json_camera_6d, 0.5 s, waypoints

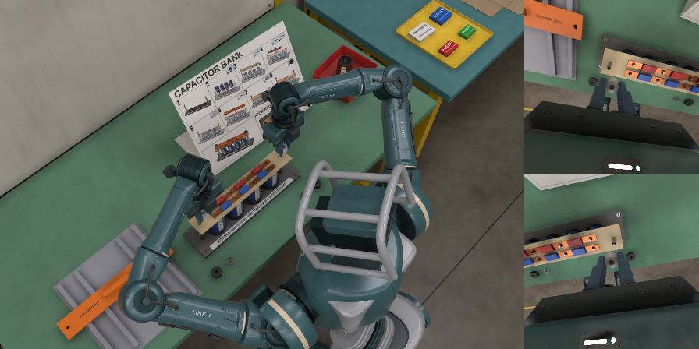R 59 -77 1483, 2 53 85, 70 -61 36, 21. L -149 100 1378, 1 53 85, 71 -60 37, 21. Base. Camera 1394, -1 -52 -85
{"right": {"position": [0.059, -0.077, 1.483], "rotation": [-0.710, -0.588, 0.388, 0.703, -0.611, 0.364], "gripper": 0.021}, "left": {"position": [-0.149, 0.100, 1.378], "rotation": [-0.704, -0.597, 0.385, 0.710, -0.599, 0.369], "gripper": 0.021}, "base": [0.000, 0.000, 0.000]}

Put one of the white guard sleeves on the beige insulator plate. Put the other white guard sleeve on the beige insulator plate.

{"right": {"position": [0.054, -0.082, 1.504], "rotation": [-0.710, -0.591, 0.382, 0.704, -0.613, 0.359], "gripper": 0.000}, "left": {"position": [-0.167, 0.105, 1.396], "rotation": [-0.704, -0.600, 0.379, 0.710, -0.597, 0.374], "gripper": 0.000}, "base": [0.000, 0.000, 0.000]}
